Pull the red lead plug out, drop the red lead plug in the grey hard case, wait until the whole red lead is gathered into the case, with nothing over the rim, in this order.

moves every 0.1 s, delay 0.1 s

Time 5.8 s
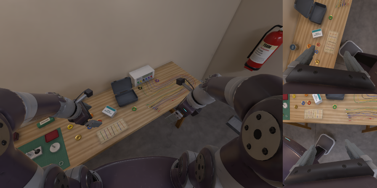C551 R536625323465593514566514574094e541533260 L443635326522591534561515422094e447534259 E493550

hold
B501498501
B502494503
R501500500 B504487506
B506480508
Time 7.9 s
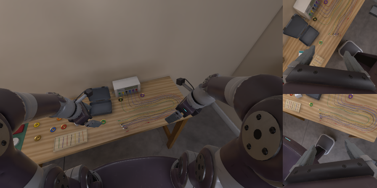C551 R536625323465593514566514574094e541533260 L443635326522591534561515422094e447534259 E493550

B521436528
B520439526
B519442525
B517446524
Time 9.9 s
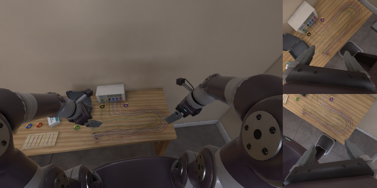C551 R536625323465593514566514574094e541533260 L443635326522591534561514422094e447534259 E493550

hold
E512499
E539497
E570495
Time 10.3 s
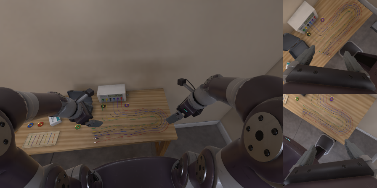C550 R541625321466593516570514570094e543533258 L448635329524591533557514419094e449534262 E496550

E591494
E592494
E570495
hold
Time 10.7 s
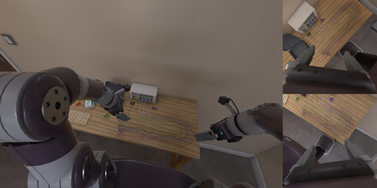C549 R572626298475593528591514538094e550534238 L490635341535591521521514403094e465535279 E519548

hold
hold
hold
hold
hold
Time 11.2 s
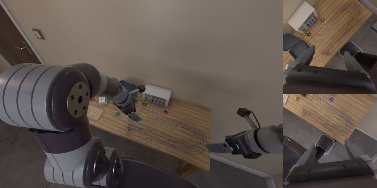C549 R575626295476593529593514535094e550534237 L494635341536591520518514403094e467535280 E521548

hold
L507507507500496499460
L515515515500491497460
L522523523500487496460
L527528529501484495464
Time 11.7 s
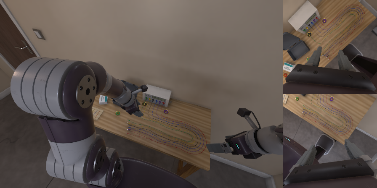C549 R575626295476593529593514535094e550534237 L500641347536590524530513405046e469537289 E521548

L529532531501482495500
L529532531501481495500
L529531530502481494500
L529531530502481494500
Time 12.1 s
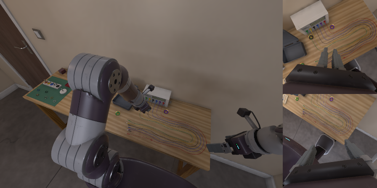C549 R575626295476593529593514535094e550534236 L512656360534588534555511417018e478549304 E521548

L529530530502481494500
L529530530501481494500
L529531530501482494500
L529531531502481494500
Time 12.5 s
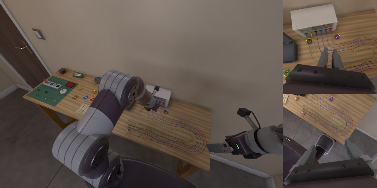C549 R575626295476593529593514535094e550534236 L525671374529585544577506436018e487567312 E521548

L528530529502482495500
L526528526501483495500
L520522521501486495500
L514514515502490496500
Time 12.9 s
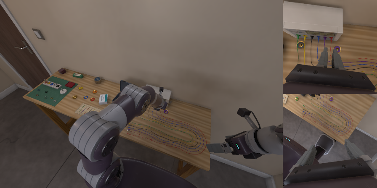C549 R575626295476593529593514535094e550534236 L536684385523583551590501457018e495586317 E521548

L507506507
hold
hold
hold
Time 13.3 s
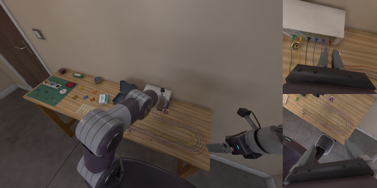C549 R575626295476593529593514535094e550534236 L538685387522582553592500461018e496589317 E521548

hold
hold
L499499500
L499498500
hold
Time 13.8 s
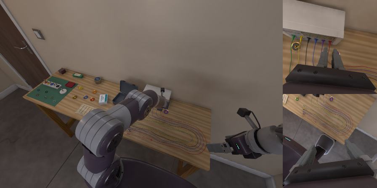C549 R575626295475593529593514535094e550534236 L538685388522582553592500461018e496589317 E521548

hold
hold
L501506504500499500500
L502512508
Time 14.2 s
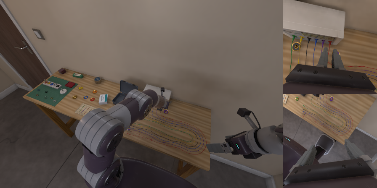C549 R575626295476593529593514535094e550534237 L538686389522582553592500461018e497591318 E521548

L502515510
L503515510
L502514508
L502512506
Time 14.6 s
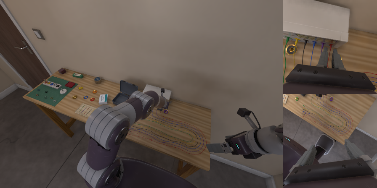C549 R575626295476593529593514535094e550534236 L539693393522582553592500462018e499597322 E521548

L502510506
L501509505
L501505502
L500501500
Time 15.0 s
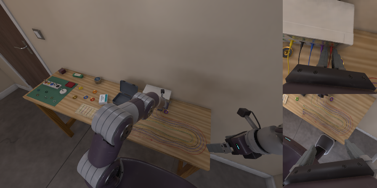C549 R575626295476593529593514535094e550534236 L540697395522582553592500462018e500601324 E521548

hold
L499499499500500500482
L499499499
hold
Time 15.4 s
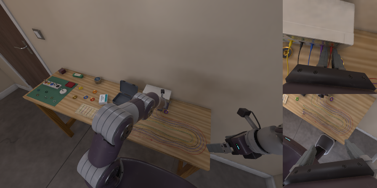C549 R575626295475593529593514535094e550534236 L540697395522582553592500462005e500601324 E521548

hold
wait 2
L498499498
L496499492
L493499485
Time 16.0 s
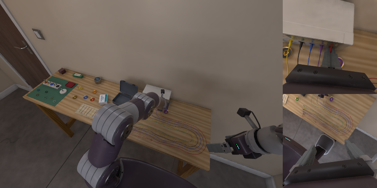C549 R574626295475593529593514535094e549534236 L540697395522582553592500462004e499601322 E521548

L491499480
L491499481
L495499489
hold
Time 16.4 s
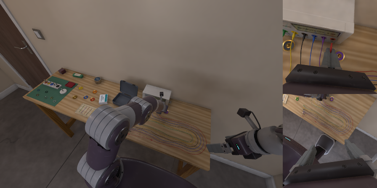C549 R575626295476593529593514535094e550534237 L537697388522582553592500462004e496601318 E521548

hold
hold
hold
L494489500500499498500
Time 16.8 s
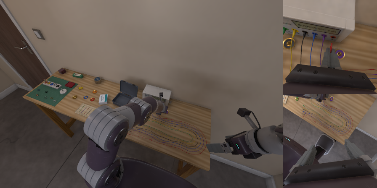C549 R575626295475593529593514535094e550534236 L537697388522582553592500462004e496601317 E521548

L488478501500499496500
L482468503500499494500
L476460505500499492500
L473456505500499491500
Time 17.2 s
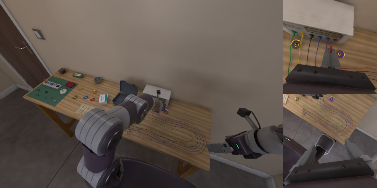C549 R575626295475593529593514535094e550534236 L531687389527580553593494463004e489589316 E521548

L471455506500499491500
L467459508500498490500
L462467510500497490500
L458478513498492493500
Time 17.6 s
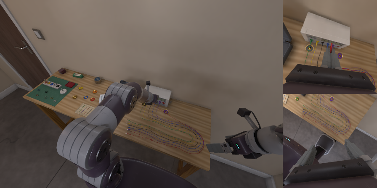C549 R575626295475593529593514535094e550534237 L518669392537575555592480465005e479574316 E521548

L455489515497487496500
L451501517496484498500
L450509518496483499500
L449514518496483500500
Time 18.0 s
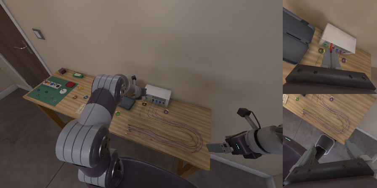C549 R575626295475593529593514535094e550534237 L499666399531576557595473484005e472571321 E521548

L449516518496484500500
L450517518496484500500
L450517517497483500500
L451517517497484500500
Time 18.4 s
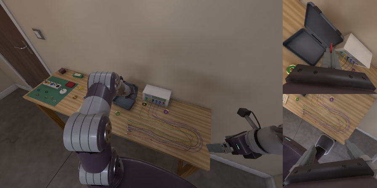C549 R575626295476593529593514535094e550534236 L477674407518579558596472509005e466576329 E521548

L454515516497485500500
L464512512498488500500
L475507508499492500500
L487502503
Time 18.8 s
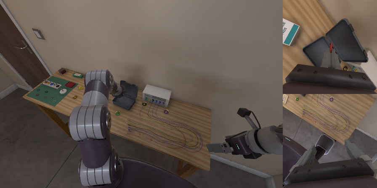C549 R575626295476593529593514535094e550534236 L461680413508582557592472528004e460580336 E521548

L496500500500498500500
hold
hold
hold
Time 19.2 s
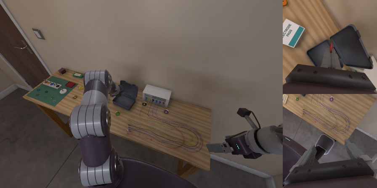C549 R575626295476593529593514535094e550534236 L458681413506582557591472531005e460580336 E521548

hold
hold
L501498498
hold
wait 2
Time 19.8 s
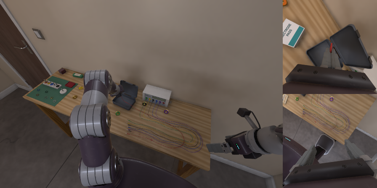C549 R575626295476593529593514535094e550534236 L459680413506582557591472530005e460580336 E521548

L500511498499500500500
L501522498498500500500
L501528499498499499500
L501530499497499499500
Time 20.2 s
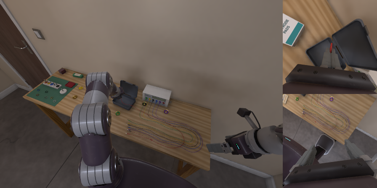C549 R575626295476593529593514535094e550534236 L459689413507583555591472532005e460586339 E521548

L501527498497499499500
L500521498
L500511499500499499500
L500503498500499500519
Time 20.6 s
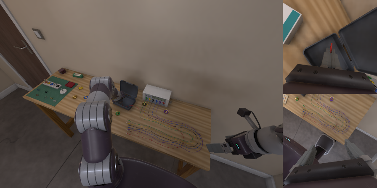C549 R575626295476593529593514535094e550534236 L459699412507585552590472534005e459594341 E521548

L500498499500500500500
hold
hold
L500497499
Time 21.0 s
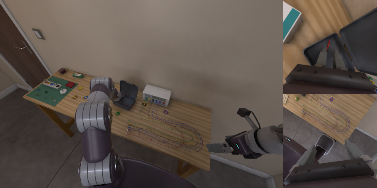C549 R575626295476593529593514535094e550534236 L459699413507585552590472534024e459594342 E521548

L500488497
L500476494
L503465488500501501500
L507462482500505501500
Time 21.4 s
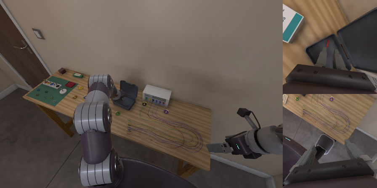C549 R575626295476593528593514535094e550534236 L460690410507585552590472533024e460585339 E521548

L513471478499514503500
L518484474499522506500
L522493471498526507500
L524497469498527507500
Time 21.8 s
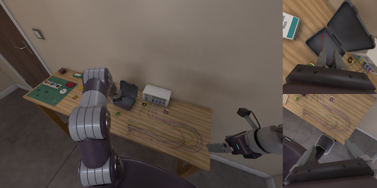C549 R575626295476593528593514535094e550534236 L466681400515586548598480507024e461574333 E521548

L525498468498528506500
L525498468498527506500
L525498467499527507500
L525500467499528507500
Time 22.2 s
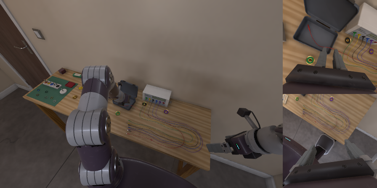C549 R575626295476593528593514535094e550534236 L477680387523589539594489468024e464570328 E521548

L524501467498528506500
L523502467498527506500
L523503467498527507500
L522504468499527507500
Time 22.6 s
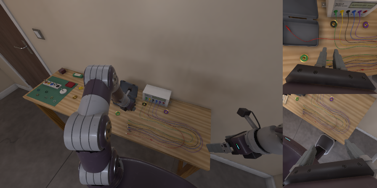C549 R575626295476593529593514535094e550534236 L487681373528592527574497433024e469567325 E521548

L521505469499528506500
L521506469499527506500
L520507469499527506500
L519508470500527506500
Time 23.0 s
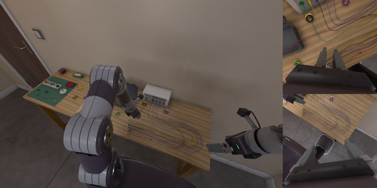C549 R575626295476593529593514535094e550534236 L496684360527595515541502409024e475566323 E521548

L519510470500527507500
L519510469499527507500
L518510470499527506500
L518511471500527506500
